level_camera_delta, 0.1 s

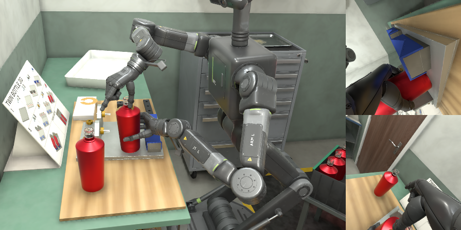R -162 524 1050, -16 98 -13, -74 -21 -64, 68, tips 10 -8 123, 15 106 124, 6 44 74, -10 40 66, -22 39 59. L -137 664 1115, -95 30 -8, 7 -3 -100, 70, tips 16 -3 125, 20 -90 128, 3 -85 126, -13 -89 122, -28 -98 106. Base. Camera 762, 2 46 89, 100 -5 0

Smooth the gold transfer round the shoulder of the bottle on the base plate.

R504498506500500500504t504496500i500500500m500500500r500500500l500500500 L500500500500500500486t497449491i501523501m501521494r500507500l500503501 B500500500
